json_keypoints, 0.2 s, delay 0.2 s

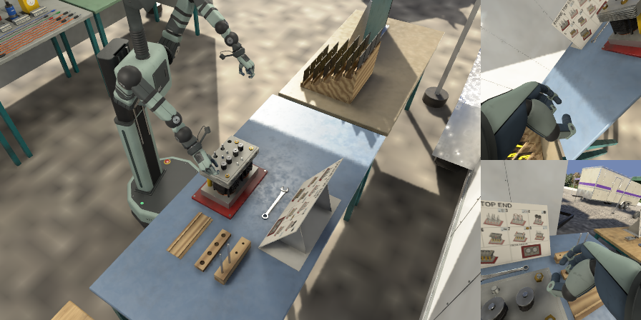R 567 -405 251, 55 28 -79, 48 -88 2, 10, tips 14 24 91, 15 56 91, 5 36 62, -8 34 55. L 500 203 282, 0 0 -100, -96 29 0, 14, tips 14 -21 90, 14 -59 91, 5 -36 62, -8 -34 56. Base. Camera 983 -1350 1428, -22 64 -74, 95 31 -1
{"right": {"points": [500.9, -438.8, 345.3, 559.4, -391.6, 250.6, 573.8, -417.8, 251.2], "thumb": [14.0, 23.6, 90.6], "index": [14.7, 55.6, 91.4], "middle": [5.4, 36.5, 61.9], "ring": [-8.4, 33.7, 55.3]}, "left": {"points": [499.4, 203.5, 402.0, 483.7, 208.2, 281.9, 516.1, 198.3, 282.1], "thumb": [13.8, -20.9, 90.0], "index": [14.2, -58.5, 91.2], "middle": [5.4, -36.3, 62.2], "ring": [-8.1, -33.8, 55.6]}, "base": [0.0, 0.0, 0.000]}

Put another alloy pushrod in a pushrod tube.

{"right": {"points": [538.3, -472.6, 355.0, 574.1, -425.6, 249.5, 594.8, -447.6, 251.0], "thumb": [14.1, 23.6, 90.6], "index": [14.7, 55.6, 91.3], "middle": [5.5, 37.1, 61.2], "ring": [-8.4, 33.6, 54.7]}, "left": {"points": [499.5, 203.7, 402.0, 483.9, 208.3, 281.9, 516.1, 198.5, 282.1], "thumb": [13.7, -20.9, 90.0], "index": [14.0, -57.7, 91.6], "middle": [5.4, -36.3, 62.3], "ring": [-8.1, -33.8, 55.7]}, "base": [0.0, -0.1, 0.000]}
